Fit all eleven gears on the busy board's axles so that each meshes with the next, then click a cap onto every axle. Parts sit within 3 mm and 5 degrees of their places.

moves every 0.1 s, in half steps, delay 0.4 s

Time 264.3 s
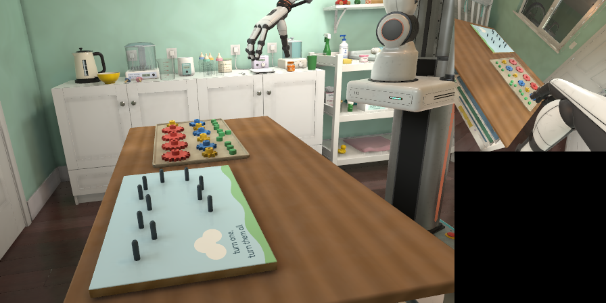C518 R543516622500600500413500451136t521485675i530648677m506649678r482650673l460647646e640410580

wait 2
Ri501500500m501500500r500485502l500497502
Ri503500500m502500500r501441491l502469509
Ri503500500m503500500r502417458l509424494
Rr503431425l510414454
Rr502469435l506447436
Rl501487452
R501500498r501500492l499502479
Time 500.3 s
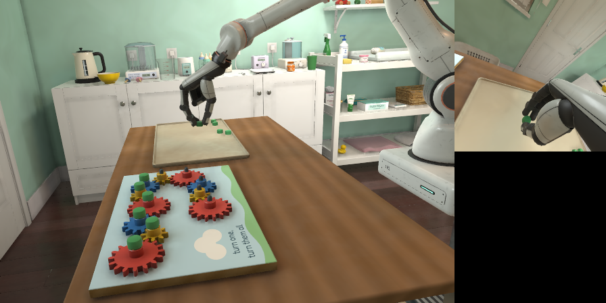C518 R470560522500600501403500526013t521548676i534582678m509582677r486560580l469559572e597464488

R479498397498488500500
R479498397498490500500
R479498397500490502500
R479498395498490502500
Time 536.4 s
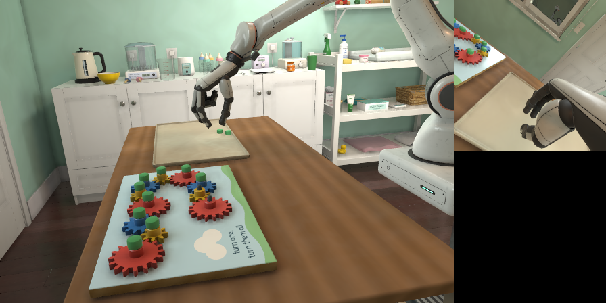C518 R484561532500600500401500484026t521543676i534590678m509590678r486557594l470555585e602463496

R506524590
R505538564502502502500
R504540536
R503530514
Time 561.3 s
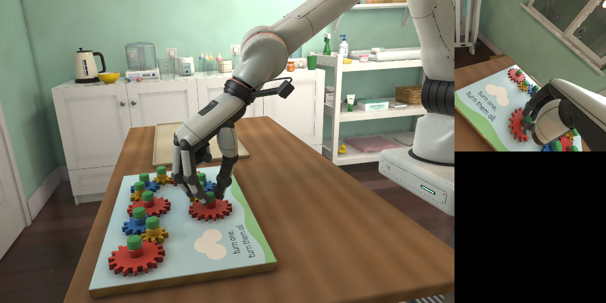C518 R483569405500600500406500466011t521548676i534580677m508581676r486561580l469559573e600463456

R502490502
hold
R500490500
hold
hold
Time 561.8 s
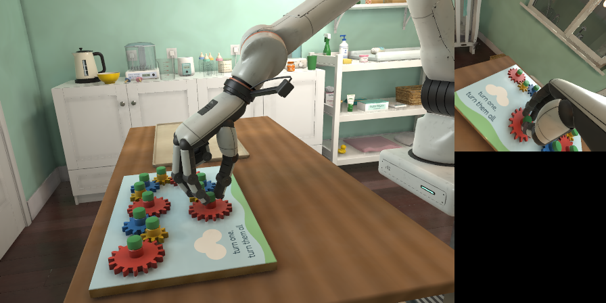C518 R483569405500600500406500466011t522549676i534580677m508582677r485561580l469559572e600463457

Rt502518494i498492497m500492496
Rt500501500i500500501m500499500
Rt500499500i500501500m500501500
Rt500499500i500501500m500502500
Rt500500499i500502499m500502499
Rt500499499i500503500m500503500
Rt500493499i500510500m500508500r500499502l501498503
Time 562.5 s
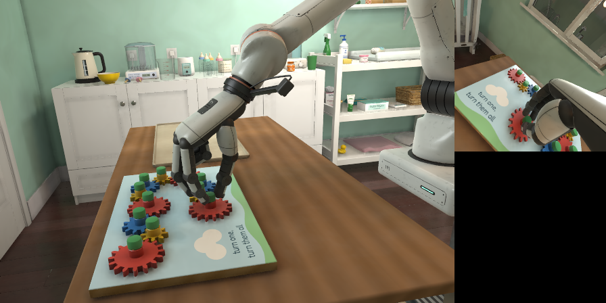C518 R483568405500600500406500466015t521546677i534582678m508583678r485561580l469559572e600463457

Rt500486500i500515500m500513500r501495505l501496505
Rt500484500i500518500m500517500r500497509l501498507
Rt500484501i500518501m500518501r500499505
Rt500488501i500514501m500514501r500500503l501500503
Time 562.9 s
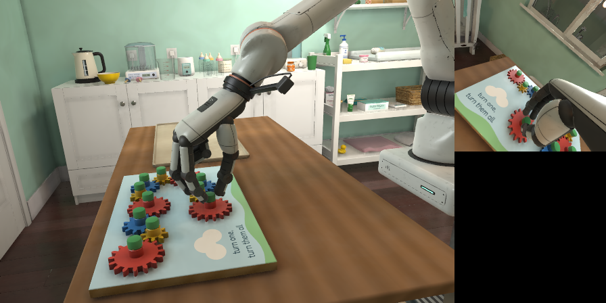C518 R483568405500600500406500466022t521544676i534586678m508587677r485561581l469558573e600463457

Rr500500503l501500502
Rl500500502
Rr500500503l500500503
Rr500500503
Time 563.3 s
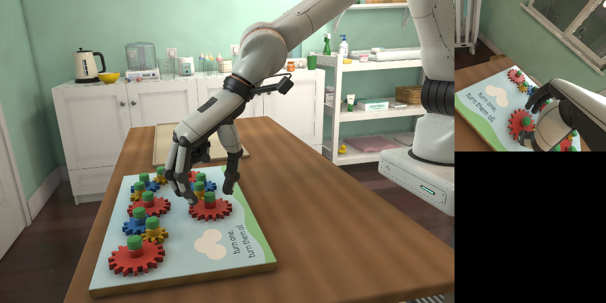C518 R483568405500600500406500466063t521524677i534608679m508609678r486557588l469556580e600463457

Rr500500503l501500502
R502490502
R502480502l501500501
R500460502
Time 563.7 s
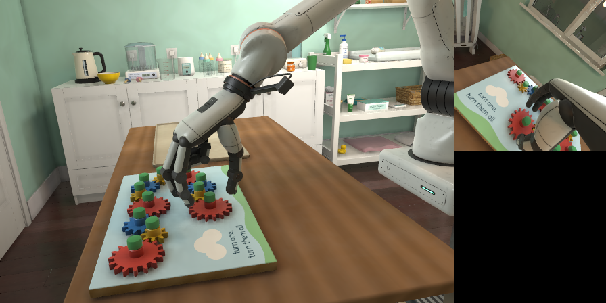C518 R483568405500600500406500466069t521521677i534611679m508612678r486557592l469556583e600463457

R502440502
R506422506
R514408507
R533414514
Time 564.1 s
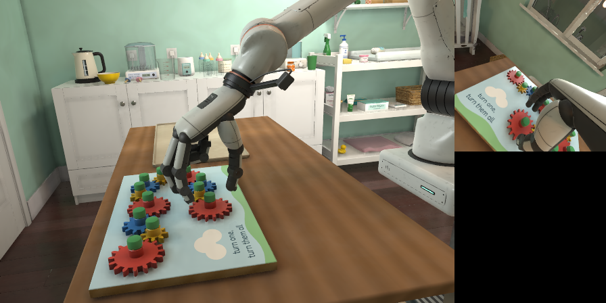C518 R483564405500600500406500466069t521521677i534611679m508612678r486557594l470556584e602462457

R553428523
R566456531
R568480531
R559496527
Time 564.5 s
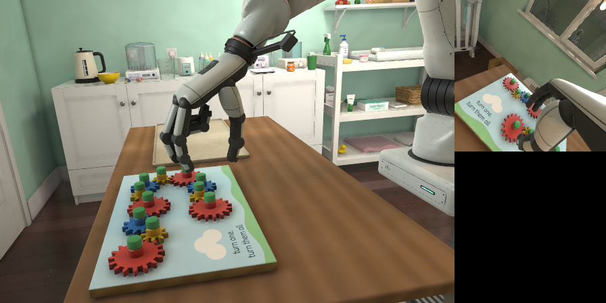C518 R487546406500600500406500466069t521521677i534611679m508612678r486557594l470556585e610458460

R545500520
R529500513
R512502505
hold
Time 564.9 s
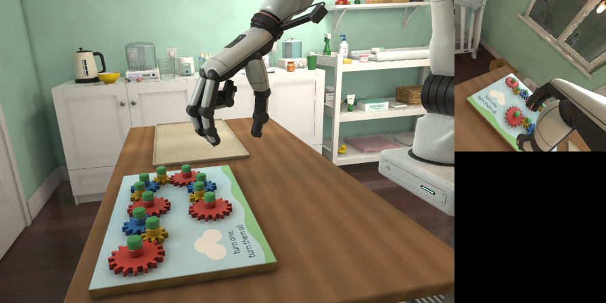C518 R500540412499600500406499466069t521521677i534611679m508612678r486557594l470556585e623452466

hold
R502498502
hold
hold
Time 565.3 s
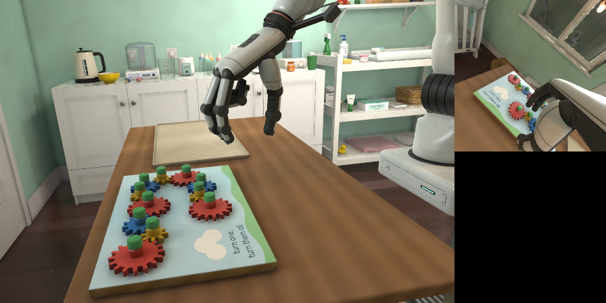C518 R504541414500600500406500466069t521521677i534611679m508612678r486557594l470556585e626452467

hold
hold
hold
hold
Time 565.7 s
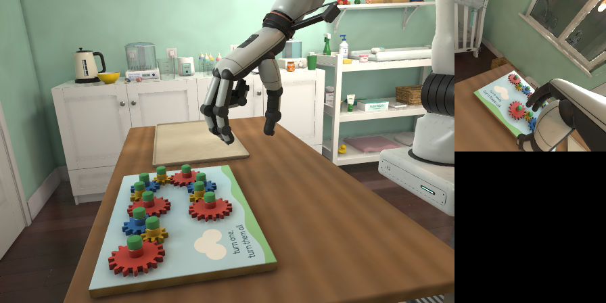C518 R504541414500600500406500466069t521521677i534611679m508612678r486557594l470556585e626452467

hold
hold
hold
hold
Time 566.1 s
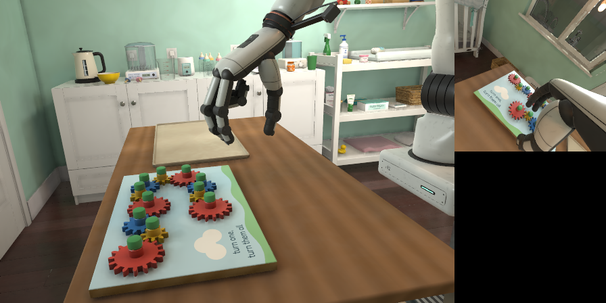C518 R504540414500600500406500466069t521521677i534611679m508612678r486557594l470556585e626452467

done
